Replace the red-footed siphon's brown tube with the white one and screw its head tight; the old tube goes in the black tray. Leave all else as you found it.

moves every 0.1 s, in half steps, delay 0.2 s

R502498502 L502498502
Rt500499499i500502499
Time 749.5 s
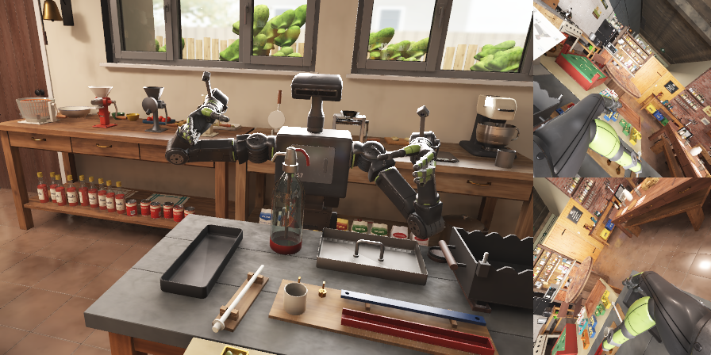C519 R459552506549517415416534458096t515488623i521606624m504606625r487607622l472604602e415592585 L583560455410516458458502591096t515512623i521394624m504394625r487393622l472396602e637626511

Rt500492497i500509496m500505498r500503499
Rt498485492i500516491m500513492r500510495l499505497 L500500500
Rt499480487i500521485m500518487r500513491l499511492
R500498500t499484487i500514488m500517486r500519485l498517485
Rt501491491i500510490m500512491r500514489l499513488
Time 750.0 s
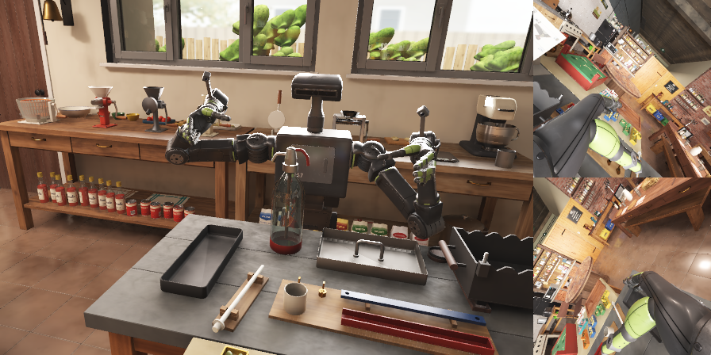C519 R459552506549517415416534458096t515480620i521612622m504612622r487611620l472606601e415592585 L583560455410516458458502591096t515512623i521394624m504394625r487393622l472396602e637626511

Rr500509493
Rt501499498i500503497l499505494
Rr500502498
R502494502r500501499 L502494502
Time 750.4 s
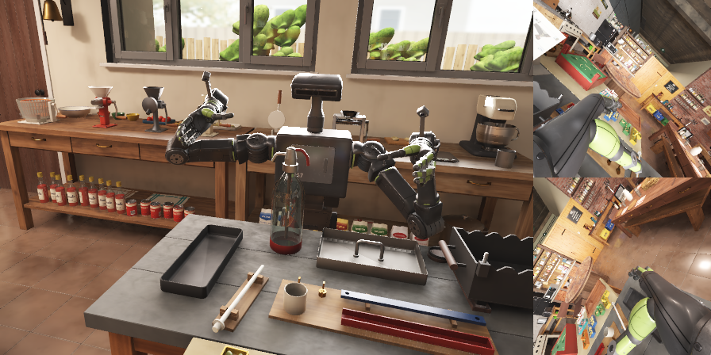C519 R459552506549517415416534458096t515464607i521629608m504630609r487629606l470622587e415592585 L583560455410516458458502591096t515512623i521394624m504394625r487393622l472396602e636626511

R502484502e500486500 L502484502e500486500
R502472502e500476500 L502472500e500474502
R502460500e500462500 L502460500e500462502
R502452500e500452502 L502454502e500454498
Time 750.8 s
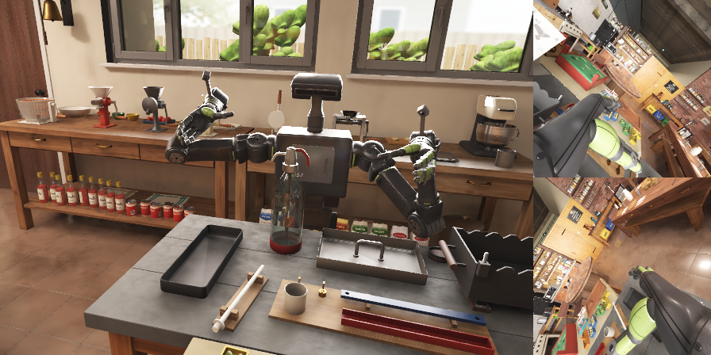C519 R459551506549517415416534458096t515464606i521629607m504630609r487631604l469625583e415591585 L583559455410516458458501591096t515512623i521394624m504394625r487393622l472396602e636625511

R502444500e498444502 L502446502e499448494
R502446502e500448502 L500448502e499450494
R500452502e500454502 L500452502e500454498
R502456502e500458502 L502456502e500458502
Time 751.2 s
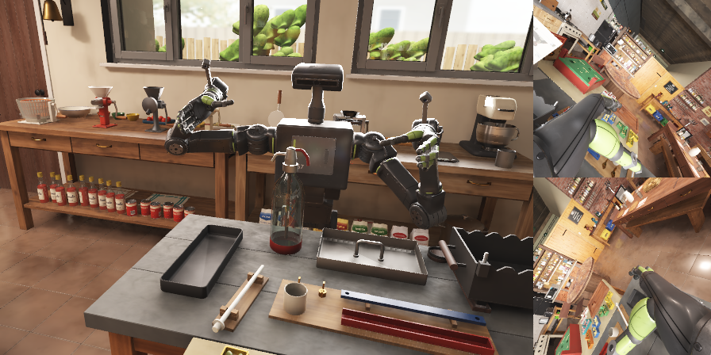C519 R459541506549517415416534458096t515464606i521630607m504630609r487631604l469625583e415580586 L583549455410516458458502591096t515512623i521394624m504394625r487393622l472396602e636615510

R502454502e500456500 L502454502e500456502
R502454502e500458500 L502456502e500458502
R502454502e500456500 L502454502e500456500
R502454502e500456500 L500454502e500456500
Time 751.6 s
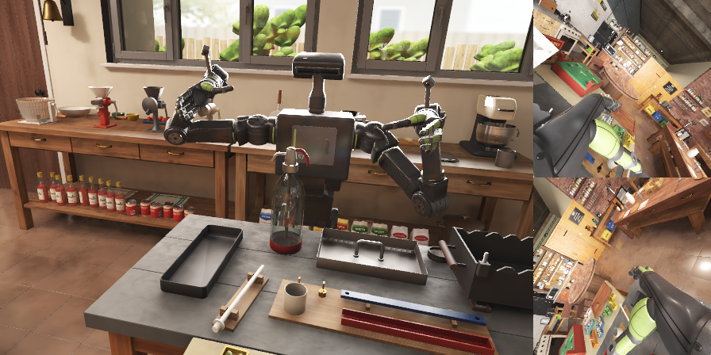C519 R459531506549517415416534458096t515464606i521630607m504630609r487631604l469625583e415570586 L583539455410516458458502591096t515512623i521394624m504394625r487393622l472396602e636605510

R502456502e500458500 L500456502e500458500
R502456502e500458500 L502458502e500460500
R502458502e500460500 L502460502e500460500
R502462502e500464500 L502462502e500464502
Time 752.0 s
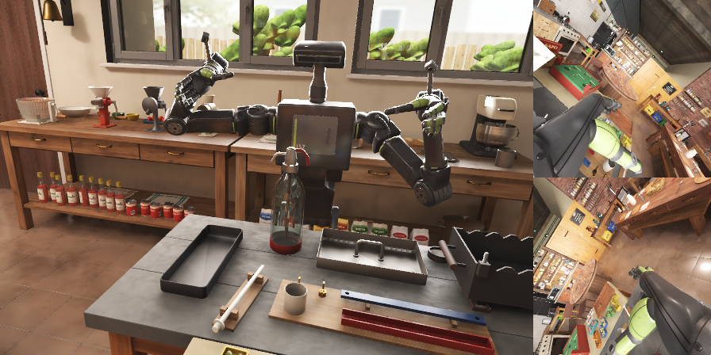C519 R459521506549517415416534458096t515464606i521630607m504630609r487631604l469625583e415561586 L583530455410516458458502591096t515512623i521394624m504394625r487393622l472396602e636596510

R502472502e501476496 L502470502e501472508
R502482502 L503484504e501484508
hold
hold
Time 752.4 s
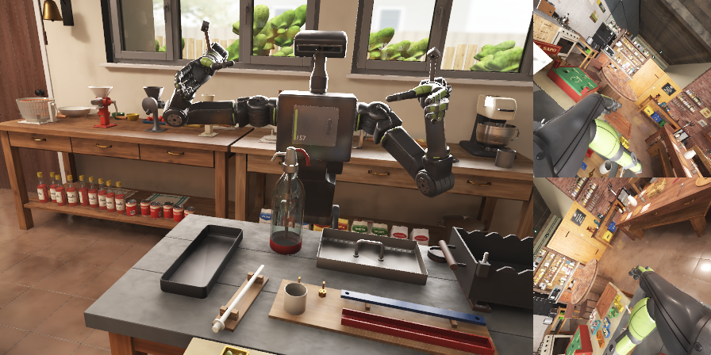C519 R459514506549517415416534458096t515464606i521630607m504630609r487631604l469625583e415554585 L583522455410516458458502591096t515512623i521394624m504394625r487393622l472396602e637588511

hold
hold
R500498500 L498494502
R500506484501494496500 L485484506503500493500
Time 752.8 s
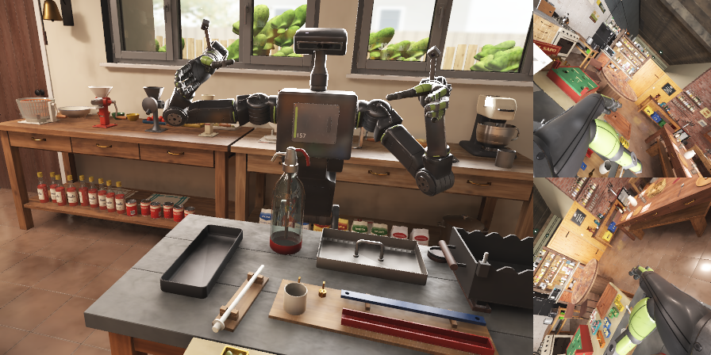C519 R459513506549517415416534458096t515464606i521630607m504630609r487631604l469625583e415553585 L583522455410516458458502591096t515512623i521394624m504394625r487393622l472396602e637588511

R499516464505488489500 L467472511508502485500
R499532434507480481500 L440450519512504470500
R502550413509472477500 L415436526516506459500
R510574412503466479500 L397432531519512451500
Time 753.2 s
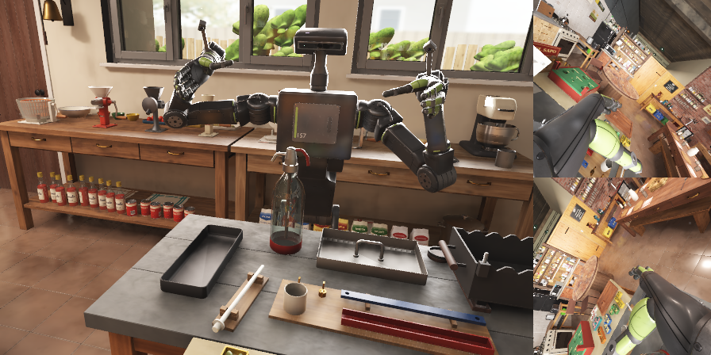C519 R459515502554516417419538455096t515464606i521630607m504630609r487631604l469625583e415556583 L579519456411522459459501591096t515512623i521394624m504394625r487393622l472396602e636582507

R522592424498466484500 L390436536519518447500e446326463
R533606447491468493500 L389446540517526447500e462332489
R544610470484472500500 L399464541513532450500e460358506
R553614488481476507500 L405490540507540452500e463392513
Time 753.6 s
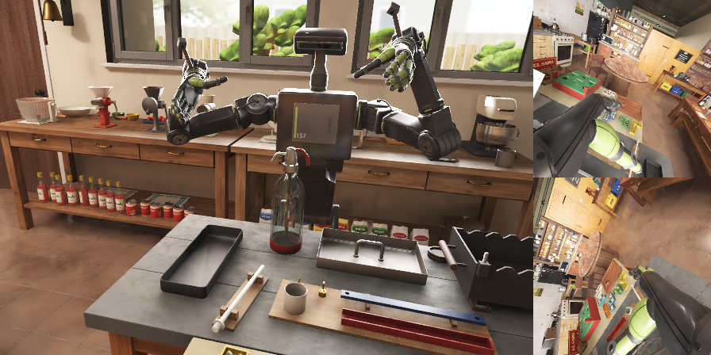C519 R462530484574509433439550439096t515464606i521630607m504630609r487631604l469625583e420572575 L558508462422556472467502595096t515512623i521394624m504394625r487393622l472396602e625548495

R557614500479478511500 L410512535502546457500e468422515
R558612512478480515500 L421534529497550462500e471458508
R558612522476482519500 L432552530491554465500e467494497
R561610530477482523500 L442570530485554468500e474524488
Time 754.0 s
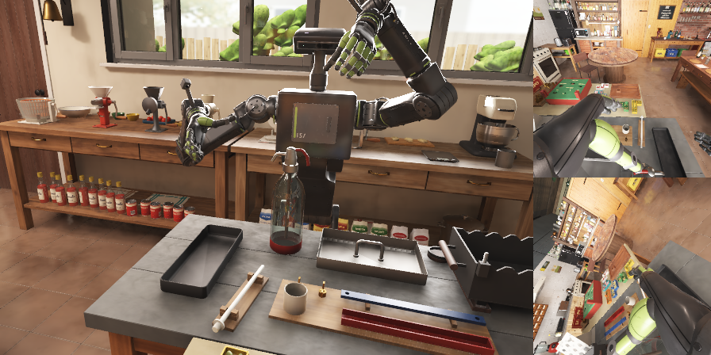C519 R473554480586504449452539422096t515464606i521630607m504630609r487631604l469625583e430594580 L538507471444583495495503600096t515512623i521394624m504394625r487393622l472396602e617523497

R561606534477482525500 L450584529480554473500
R558602538479484525500 L461594528474552475500
R554594537481486525500 L469600527470550476500
R543568530485490520500 L477602525468548476500
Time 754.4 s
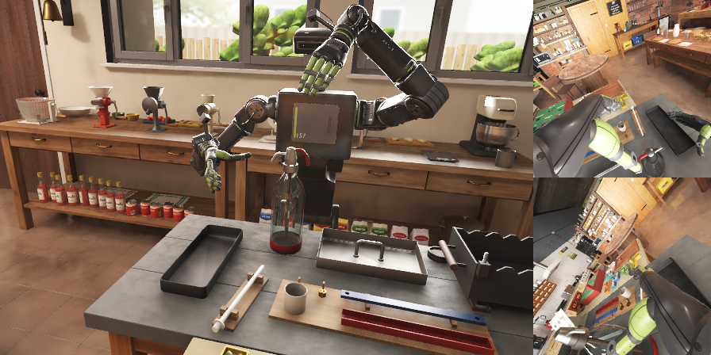C519 R486578486591509460459517410096t515464606i521630607m504630609r487631604l469625583e440606594 L525522477467594504535509593096t515512623i521394624m504394625r487393622l472396602e612525495

R527544520490494514500 L483600523469544480500
R514520510495496507500 L490578518476532485500
R507506503 L495550511482520490500
L499522506492510497500
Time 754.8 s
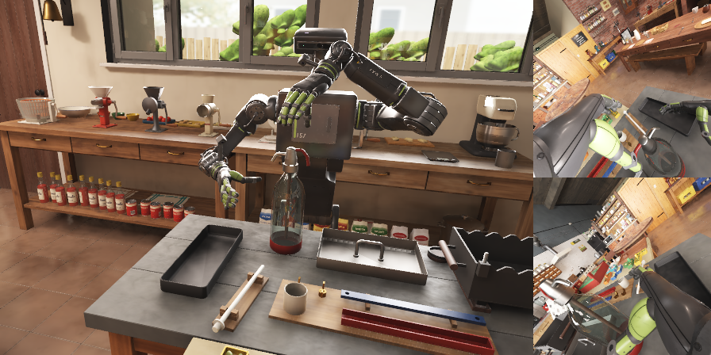C519 R495594492592517465465501406096t515464606i521630607m504630609r487631604l469625583e445609604 L520544482484598491568518571096t515512623i521394624m504394625r487393622l472396602e612538493

L501506504498504500500
hold
hold
hold
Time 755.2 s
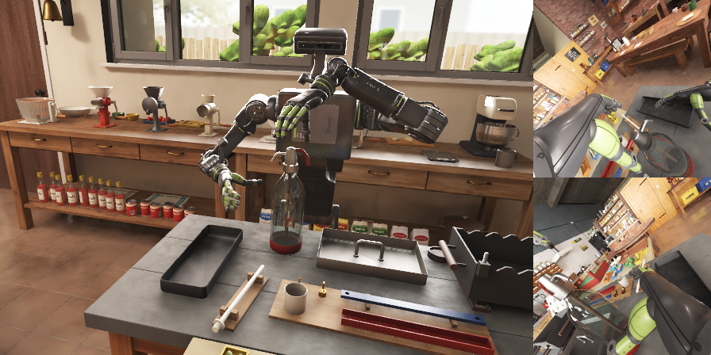C519 R495595492592517466465500406096t515464606i521630607m504630609r487631604l469625583e445609604 L519552483486598484576521562096t515512623i521394624m504394625r487393622l472396602e613542493

hold
R503496504 L505496503
R505494503 L507496503
hold
L504496501
hold
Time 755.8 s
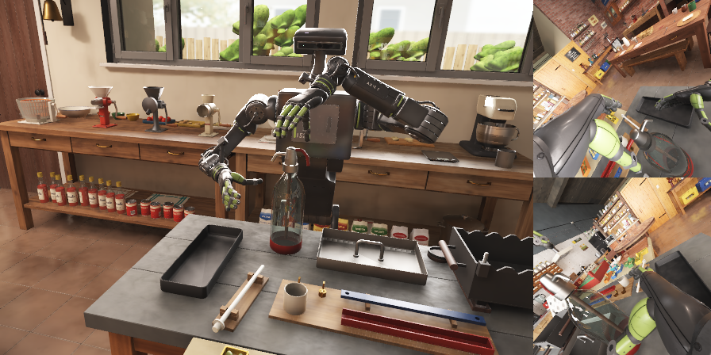C519 R495594493592517466465500406096t515464606i521630607m504630609r487631604l469625583e445609604 L519551483486598484576521562096t515512623i521394624m504394625r487393622l472396602e613542493

hold
R518504495t500507507i500490509m500488509r500489509l503491510 L500506500507502493500t500490501i500510501m500511500r500511500l500508504
R538512486t500512510i500488510m500487510r500488510l503490511e531528479 L498518498514504486500t500489501i500512501m500512500r500512500l500509505
R563520477i500488509m500487509r500488509l502489510e554544468 L497538496520504483500t500487501i500513500m500512500r500511500
R581526470t500508505m500495503r500495504l501495504 L499556496520504483500t500488500i500511500m500512500r500512500l501507503
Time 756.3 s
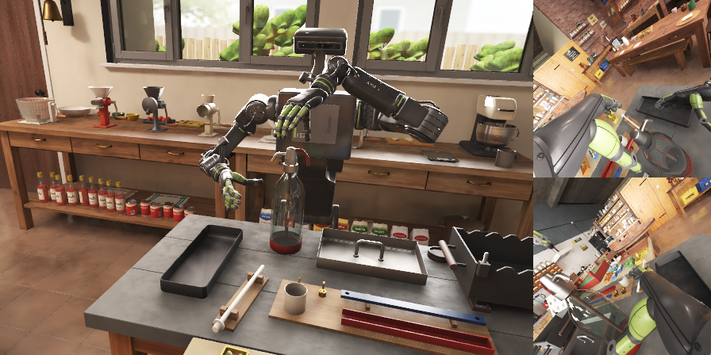C519 R497595492592517466466500406096t515465608i521627609m504628611r487628607l470623586e446609604 L519552483488598486576518562096t515509624i521398625m504397625r488396622l472398603e613541493

R587522470t500505503i500496503m500497502r500496503l500497503 L502568498512502488500t500489501i500505501m500503500r500507500l501506502
R583516472t500504503 L502568502505502495500t500497500i500504500m500503500r500503500l500502501e504532499
R566510481i500496502m500497501r500498501 L503556504t500490500i500506500m500503500r500502500l500504501e512528500
R543506488t500494497i500499501m500499501 L503536504t501475497i500514499m500508499
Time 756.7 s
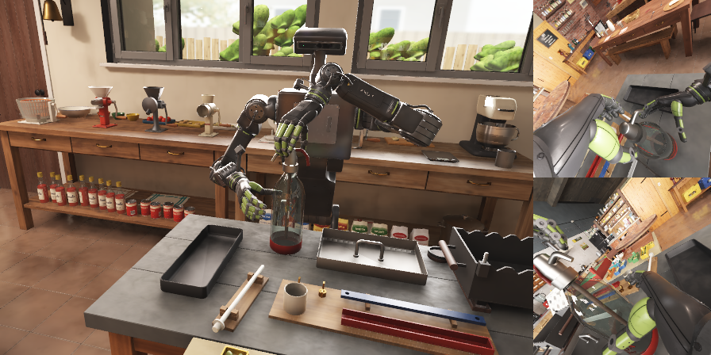C519 R512600486593517466466500406096t515478617i521616618m504616619r487617616l472613596e459619596 L519563482500600499579501561066t515493625i521413626m504412625r488412622l473408608e609545492

R522504495t500499499 L500518502t500496500i500503500m500503500
Rt500510503i500495502m500498501 Lt500510500i500495500
Rt500525507i500487504m500493501 Lt500516500i500492500m500498500
R498498502t500499500i500501499m500501500 Lt500509500
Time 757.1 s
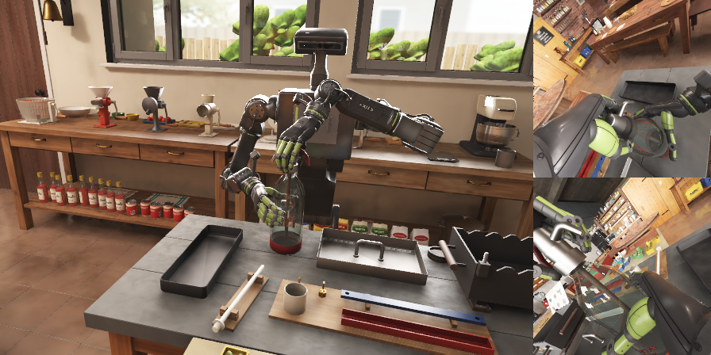C519 R522601482592517466465499406096t515476617i521614620m504614621r487615617l472612597e469623591 L519572482500600500579500561044t515478624i521423625m504417625r488414622l473412609e611549492

Rt500491497 Lt500502500m500499500
Rt500487495i500508497m500504499
Rt500495498
R500498502t500499500
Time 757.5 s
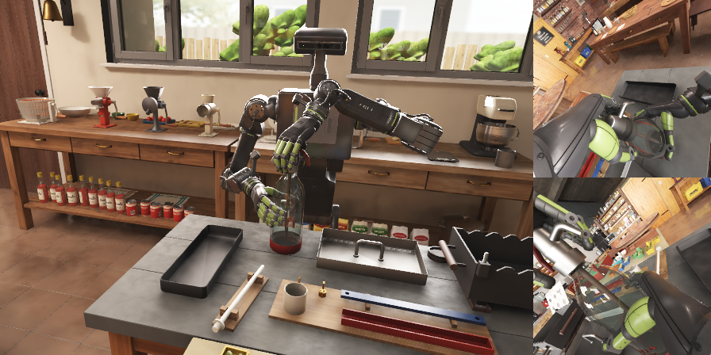C519 R522601482592517466465500406096t515484620i521611621m504613621r487615617l472612597e469623591 L519572482500600500579500561063t515493625i521415625m504415625r488414622l473412609e611549492

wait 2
R500498502
hold
R500498502t500513506i500489506m500488505r500488505l500491506 Lt500489500i500512500m500512500r500512500l500511500
R498496500
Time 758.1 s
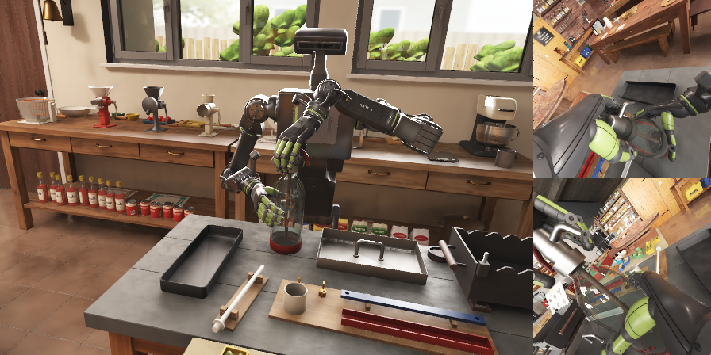C519 R522601483592517466465499406096t515479619i521614620m504614621r487615617l472612597e469623591 L519572482500600500579500561062t515492625i521415625m504415625r488414622l473412609e611549492

R496496499t500512504i500486504m500489503r500489503l500490506 Lt500490500i500512500m500512500r500512500l500510499
Rt500499500i500499501m500488501r500488501l500493504 Lt500490500i500513500m500512500r500512500l500510500
Rm500488500r500488500 Lt500494500i500501500m500507500r500507500l500510500
Rt501510503i500495502m500501500r500498500 Lt501486497i500508498m500501499r500503500l500503500
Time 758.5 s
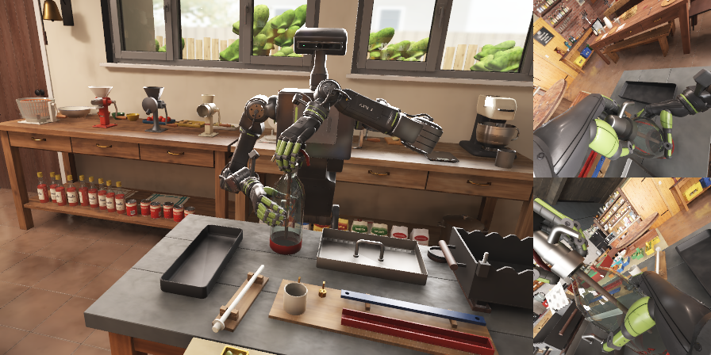C519 R521601482592517466465500406096t515486622i521605624m504601625r487602622l472601604e468623591 L519572482500600500579500561039t515481625i521427626m504428625r488428622l473425609e611549492

Rt501531506i500485504m500500501r500502500 Lt503469490i499516495m500504497
Rt502549503i500477504m500494500 Lt503466488i499519494m500507496l500498500
Rt502550501i499474504m500490500r500493501 Lt503472491i499518495m500507497
Rt502546501i499473505m500490500r501491501 Lt504465488i499525493m501512497r500504500l500504500
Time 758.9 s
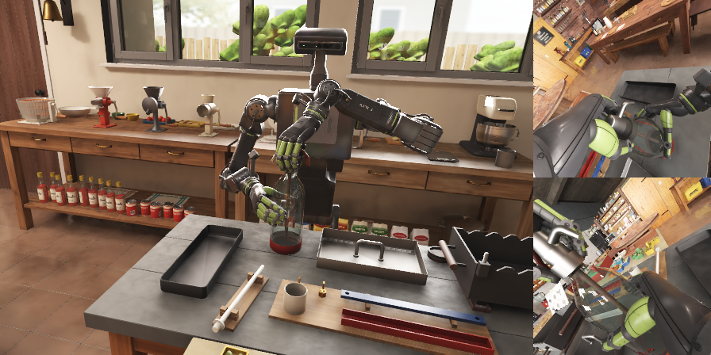C519 R521601482592517466465500406096t515489623i521604625m504597626r487598622l472598606e468623591 L519572482500600500579500561035t515478624i521427626m504429625r488433622l472431609e611549492

Lt504463487i499526493m501513497
Ri500473504 Lt504463486
hold
hold
Ri500478503
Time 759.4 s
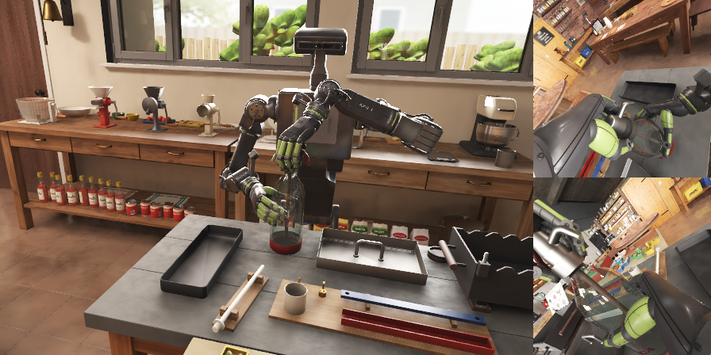C519 R521601482592517466465500406092t515492624i521600626m504596626r488597622l472598606e468623591 L519572482500600500579500561035t515478624i521428626m504430626r488437622l472434609e611550492

L500500502
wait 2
L500500502500480500500t506457482i499528491m501514495
L500500502502460500500
L501500504502448498500
Rt501544500m500489499r500491501 L500500502500442498500
L500500502500440500500e460472500
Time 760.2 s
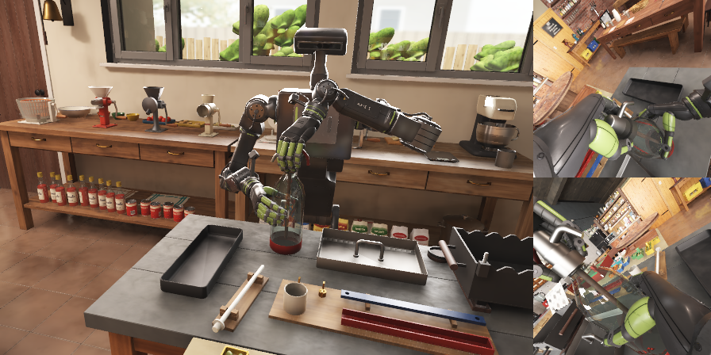C519 R521601482592517466465500406091t515492624i521600626m504597626r488597622l472598606e468623591 L519572482500600500570500572034t514478624i520428626m504430626r488437622l472434609e609548492

L500500502500446500500e464456503
Re504500497 L500500502500466500500
hold
Lt506459483i500528491
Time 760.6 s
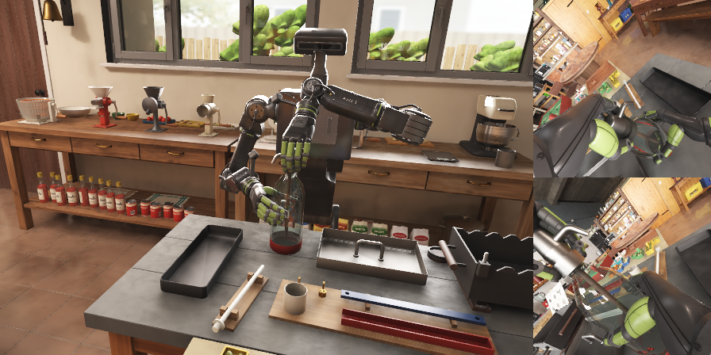C519 R521601482592517466465500406091t515493624i521600626m504597626r487597622l472598606e468624591 L519572482500600500535500594034t514478624i520428626m504430626r488437622l472434609e602542492

hold
L501498504498500500500t504468489i500521494m500510496
Rt500543500m501489500 L501484506486500504500t501489498i500507499m500504499e505474503
L501468508475500508500t500501500i499499500m500499500r500499500l500499500e509454507
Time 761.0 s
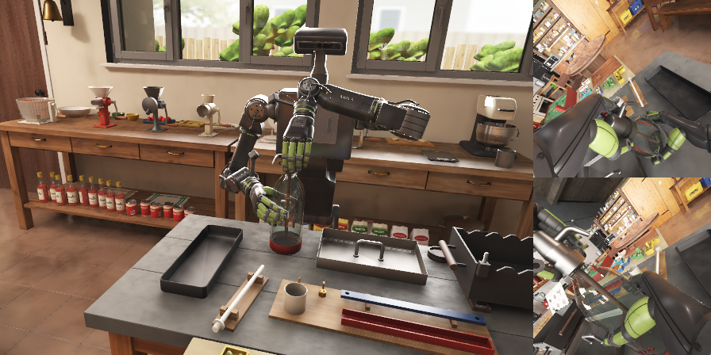C519 R521601482592517466465500406091t515493624i521601626m504597626r487598622l472598606e468623591 L519572482500600500530500595034t515478624i520428626m504430626r488437622l472434609e601540492

L496454503465500511500t500503500i499497500m501497500r500496500l500496500e505454507
L490454499465500511500t500504500i499495500m500495500r500494500l500494500
L479468495471500508500t501515499i500486499m500485499r500482500l499480500
L468480488480500505500t501525499i501477499m500479500r500473500l500473497
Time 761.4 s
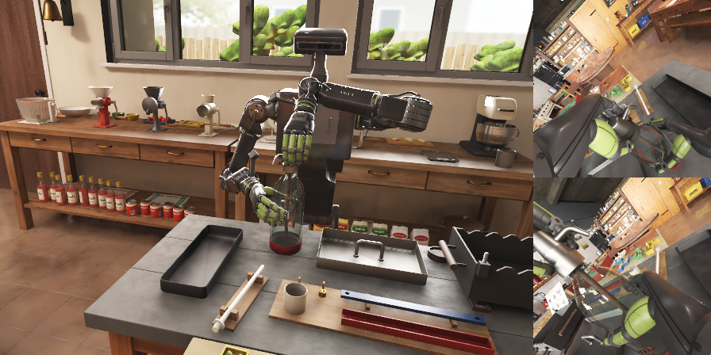C519 R521601482592517466465500406091t515493624i521601625m504597626r487598622l472598606e468623591 L518567482495598483529517594039t514481625i520426626m504428626r488435622l472433609e602533493

L456488478490500503500t501524498i501481499m500479499r500477500l499477495
L455494466496502503500t500512500m500487500r500483499l501488496
L469498452t500502501
L490498443500502500500t500498501l501498499
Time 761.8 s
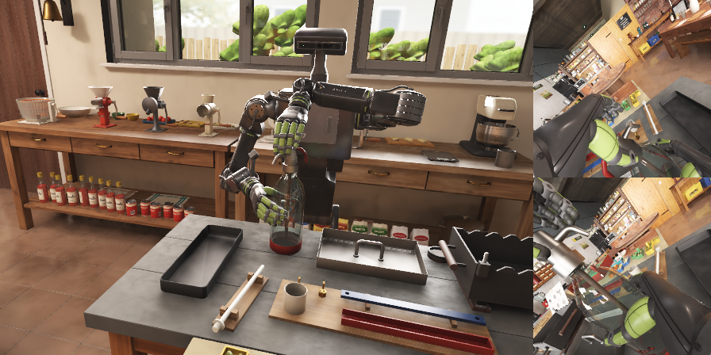C519 R521601482592517466465500406091t515493624i521601625m504597626r487598622l472598606e468623591 L511562478491594468528533590084t515504624i520403625m504406626r487409622l472405607e597531494

L514498443
L537498450498502502500t500499500r500499500e542506496
L556496468498502502500t499497500e560504498
Rt500541500m500488500 L565496491e567502501
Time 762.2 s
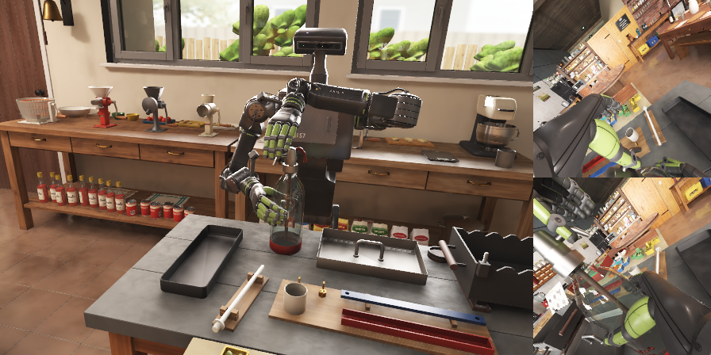C519 R521601482592517466465500406091t515493624i521601625m504597626r487598622l472598606e468623591 L507562467490594469530533590092t516508624i521401625m504401626r487401621l473401605e596533493

L561496520500502500500t497498500
L552496541500504498500
L530498556
L507498564500502500500t498502500
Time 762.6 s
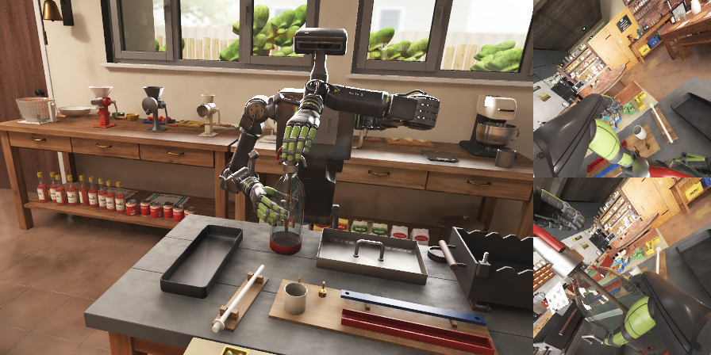C519 R521601482592517466466500406091t515493624i521601626m504597626r487598622l472598606e468623591 L518562463489594468530534589088t517504624i521401625m504401626r487400622l473402605e609533493

L480498561500502500500t499503500
L459498550500504500500t500504499e451486499
L444498530
L438498507t502503499
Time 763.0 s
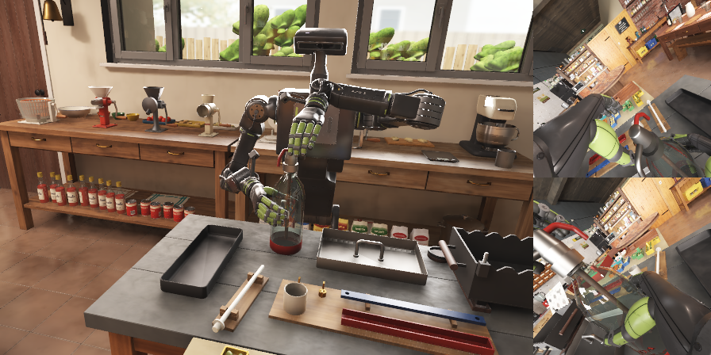C519 R521601482592517466466500406091t515493624i521601626m504597626r487598622l472598606e468623591 L522562476489594468532534588088t513504625i521401625m504401626r487400622l473402605e609533493

L443498482500502500500t503502500
L454496460
L478496445500502500500t504499501
L501498439t503497501e516506498
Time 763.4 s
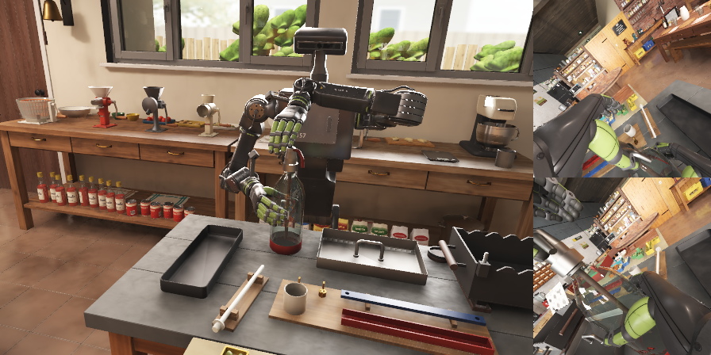C519 R521601482592517466466500406091t515493624i521601626m504597626r487598622l472598606e468623591 L509562478489594468534534588093t512508623i521401625m504401626r487400622l473402605e598531493

L531498445500502502500t502495501e538508497
L548496457t500495501e554510496
L562496481498502502500t498495501e561508500
L565496505498502500500e565504503
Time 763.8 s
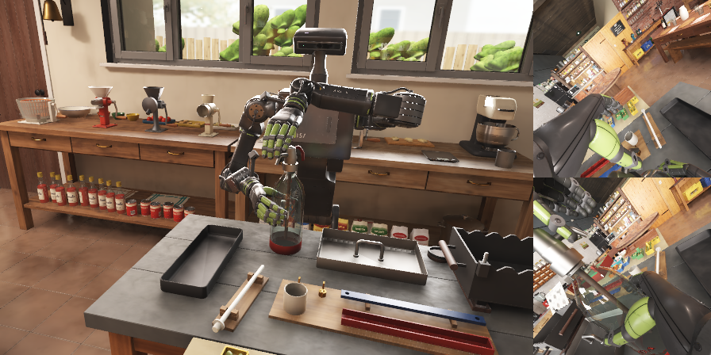C519 R521601482592517466466500406091t515493624i521601626m504597626r487598622l472598606e468623591 L508562466488594469536533587093t518508624i521401625m504401626r487400622l473401605e599533493

L557498530500504500500t496498500e555498506
L542496551t496501500
L519498562
Ri500479504 L493498564500502500500t498504499
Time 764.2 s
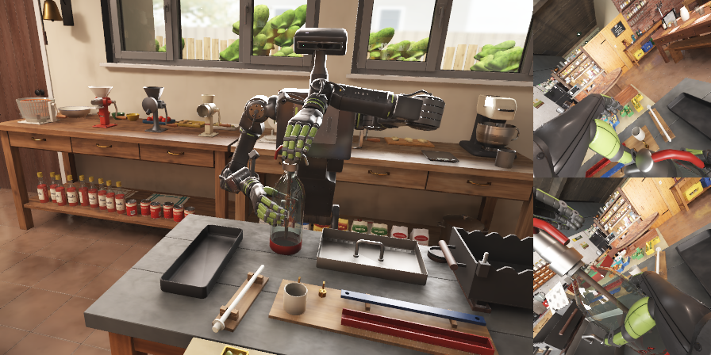C519 R521601482592517466466500406091t514493624i521601626m504597626r487598622l472598606e468623591 L520561465487594469537534587086t517502625i521401625m504401626r487400622l473401605e612533494

L467498555500504500500t499504499
L449498542t500504499
L440498519500502498500t502504499
L439498495500502500500e445494500
